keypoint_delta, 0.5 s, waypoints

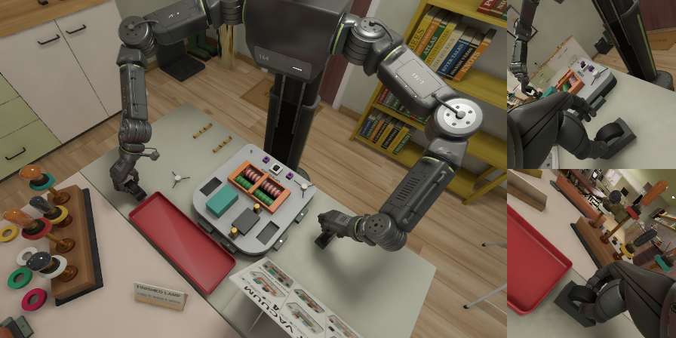R -375 746 443, 0 100 0, -64 0 -77, 18, tips 13 23 104, 20 53 105, 6 54 105, -8 34 52, -18 33 47. L 268 729 298, 0 100 0, 69 0 -72, 41, tips 13 -12 104, 20 -66 105, 5 -66 105, -8 -34 55, -18 -33 50. Base. Camera 813, 3 82 57, 100 -4 0

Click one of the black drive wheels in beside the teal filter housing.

R579453505482501492521501505t502519493i498489496m499490496r500500498l500500497 L501504501504500495497501501t500500500i500501500m500501500r500500500l500500499 B500500500
